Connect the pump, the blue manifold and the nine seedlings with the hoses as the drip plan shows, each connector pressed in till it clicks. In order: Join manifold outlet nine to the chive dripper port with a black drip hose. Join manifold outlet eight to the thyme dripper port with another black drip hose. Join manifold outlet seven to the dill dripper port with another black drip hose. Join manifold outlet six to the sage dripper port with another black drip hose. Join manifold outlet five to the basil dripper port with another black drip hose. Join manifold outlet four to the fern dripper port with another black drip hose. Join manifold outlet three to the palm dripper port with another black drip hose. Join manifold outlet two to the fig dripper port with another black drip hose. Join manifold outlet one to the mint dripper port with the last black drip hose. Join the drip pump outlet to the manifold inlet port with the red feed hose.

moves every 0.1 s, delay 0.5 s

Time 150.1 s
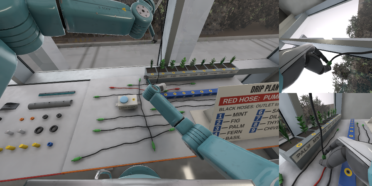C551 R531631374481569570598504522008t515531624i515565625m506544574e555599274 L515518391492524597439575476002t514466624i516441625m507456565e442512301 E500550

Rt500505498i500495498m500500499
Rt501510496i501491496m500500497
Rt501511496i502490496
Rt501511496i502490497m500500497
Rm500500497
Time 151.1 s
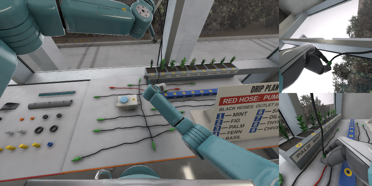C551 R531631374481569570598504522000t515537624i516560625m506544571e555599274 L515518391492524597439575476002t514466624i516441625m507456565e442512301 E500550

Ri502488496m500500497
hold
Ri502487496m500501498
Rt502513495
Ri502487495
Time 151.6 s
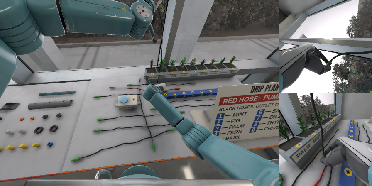C551 R531631374481569570598504522000t515537624i516559625m507544567e555599274 L515518391492524597439575476002t514466624i516441625m507456565e442512301 E500550

hold
Ri503486495
Ri502487495
hold
hold
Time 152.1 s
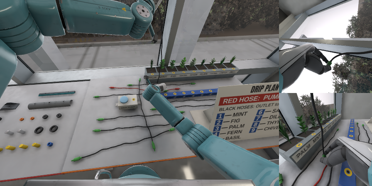C551 R531631374481569570598504522000t515538624i516560625m507545563e555599274 L515518391492524597439575476002t514466624i516441625m507456565e442512301 E500550

hold
hold
hold
hold
hold
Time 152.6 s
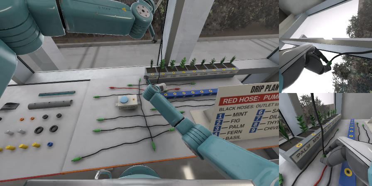C551 R531631374481569570598504522000t515538624i516559625m507545563e555599274 L515518391492524597439575476002t514466624i516441625m507456565e442512301 E500550

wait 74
Rt503513495
hold
hold
hold
Rt499508497
hold
Rt498497503i499504503m500499512
hold
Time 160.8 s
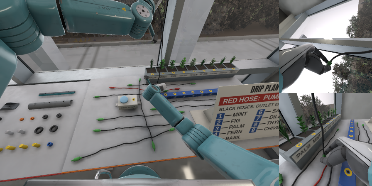C551 R531631374481569570598504522000t516538624i516559625m507545563e555599274 L515518391492524597439575476002t514466624i516441625m507456565e442512301 E500550

Rt499499502i500501502
Rt499502500i500496500
Ri501495500
Ri501495500
Rt500506498i501495498m500500499
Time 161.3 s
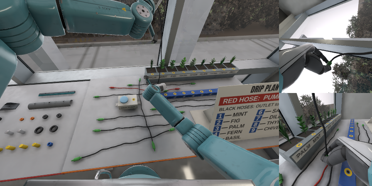C551 R531631374481569570598504522000t516543622i516555624m507544565e555599274 L515518391492524597439575476002t514466624i516441625m507456565e442512301 E500550

Rt501513496i502488495m500500497
Rt502518494i503484493
Rt502517494m500500497
Rm500500497
Rm500500497
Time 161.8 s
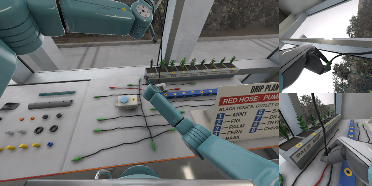C551 R531631374481569570598504522000t515541624i516554626m507544575e555599274 L515518391492524597439575476002t514466624i516441625m507456565e442512301 E500550

Rm500500497
Rm500500497
Rm500500497
Rm500500497
Rt501511496i497488495m500500497
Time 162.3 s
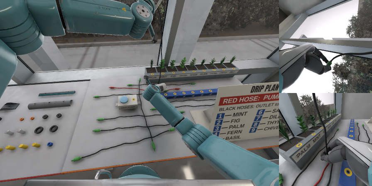C551 R531631374481569570598504522000t515545624i522553626m507544571e555599274 L515518391492524597439575476002t514466624i516441625m507456565e442512301 E500550

Rt500503499i496497499m500500497
Rt500502499i497498499m500501498
Rt501508497i500491497m500500501
Rt502514494i502485494
Rt502515494i502484493m500500501
Rt502515494i501484493m500501499
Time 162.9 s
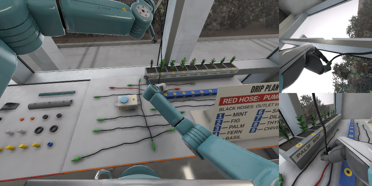C551 R531631374481569570598504522000t515545624i521553626m507544565e555599274 L515518391492524597439575476002t514466624i516441625m507456565e442512301 E500550

hold
hold
Rt503510497i502489496m500500499
Rt503506498i501493498
hold
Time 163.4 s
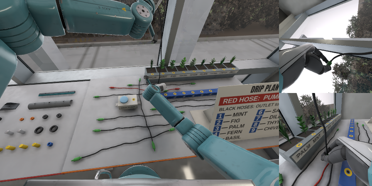C551 R531631374481569570598504522000t514545624i519553626m507544565e555599274 L515518391492524597439575476002t514466624i516441625m507456565e442512301 E500550

hold
hold
Rm500500501
Rt502508498
Ri501492497
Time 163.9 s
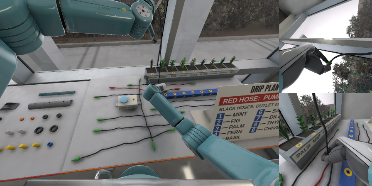C551 R531631374481569570598504522000t513544624i516553626m507545563e555599274 L515518391492524597439575476002t514466624i516441625m507456565e442512301 E500550

Ri502491497m500500499
R500492499500499500500 L500505500499500499500
R501477498501498500500i501492497e510500501 L501513500498500498500
R502463494503495499500i501491497e517502499 L503519499495500496500
R503455489506491498500t503509496i501490496e523504494 L506521499492500494500
R504462488506491498500t503512496i502488496e522505492 L507516498493500494500
R503480493t503513496i502487495e512502496 L504507499496500496500
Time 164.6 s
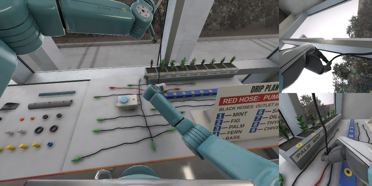C551 R531631374481569570598504522000t513544624i516553626m507545564e555599274 L515518391492524597439575476002t514466624i516441625m507456565e442512301 E500550

Rt503514495i502486494
hold
hold
hold
R500500500t503512496i502487495 L500499500
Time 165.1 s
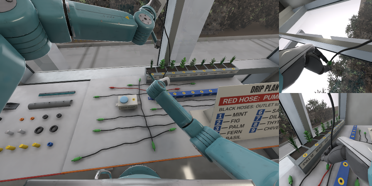C551 R532613370475565572595500532000t513544624i516553626m507545563e564601272 L517527391494533594445577469002t514466624i516441625m507456565e443516302 E500550

R500501499t503503499i501496498m500499503 L500497500
R502507493t502488500i499509500m500499504 L500495500
R504515486t503480500i499516500m500500507 L500493500
R504521487499501500500t502481500i499515500m500499505 L500493500
R503523492497502499500i499510500m500500503 L500493500
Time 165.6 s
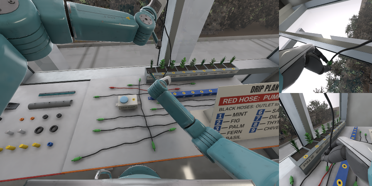C551 R532612370475564572594500533000t513544624i516553625m507545563e564601272 L517527391495535594446578468002t514466624i516441625m507456565e443516302 E500550

R502525497496503498500m499500502 L500494500
R501525500496504498500m499500502 L500494500
R501522501496503499500 L500495500
R501517501497502499500m500500502e496498503 L500496500
R501510501498502500500m500500502e499498503
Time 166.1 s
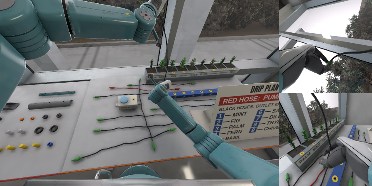C551 R533617366475565572595500532012t515528624i516566625m507544569e566604268 L517525391495534594446578468002t514466624i516441625m507456565e443515302 E500550

R500504500499501500500m500500502
Rm500500502
hold
hold
hold
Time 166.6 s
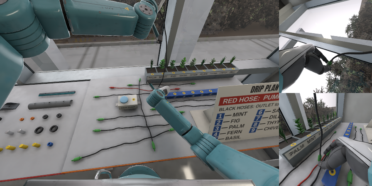C551 R534629365481570569596500527018t515523624i515570625m506544572e563604267 L517522391495535594446578468002t514466624i516441625m507456565e443514301 E500550

hold
hold
hold
hold
hold
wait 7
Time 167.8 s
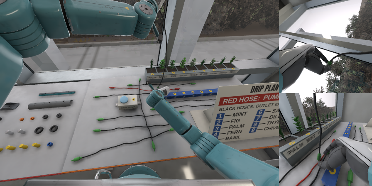C551 R534630365481571568596500527019t515523624i515570625m506543574e563604268 L517522391495534594446578468002t514466624i516441625m507456565e443514301 E500550

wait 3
R500500500501500501500
R501501501504500505500t500502500i500498500
R502503502507500510500t500504499i501496499m500500499
R502504503509500512500t500502500i500498500m500500501
R502504504509500512500t500502500i500498500m500500501
R500502507506500507500t500505499i500495499m500500499
R498501510502500503500t500501500i500499500m500501500
R498500508t500501500i500499500
Rt500505499i500495499m500500499
Rt500499500i500501500m500500501
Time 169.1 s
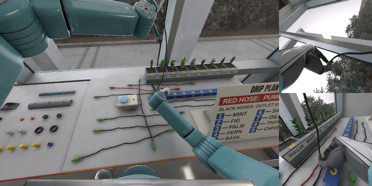C551 R534631366473562574596509527015t516526624i516568625m506543574e565606265 L517522391495534594446578468002t514466624i516441625m507456565e443514301 E500550

Rt500504499i500496499m500500499
Rt499497501i499503501m500500501
Rt500503500i500497500m500500499
Rt500507499i501493499m500500497
Rt500498500i500501500m500500501
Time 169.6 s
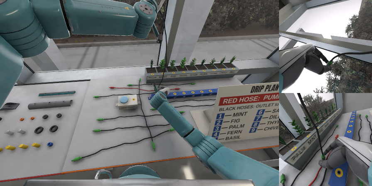C551 R534632369469556577595514527011t516529624i516565625m506544574e564605265 L517522391495534594446578468002t514466624i516441625m507456565e443514301 E500550

Rt500496501
Rt500494501i499506501m500500502
Rt500498501i500503501
Ri500501500
hold
hold
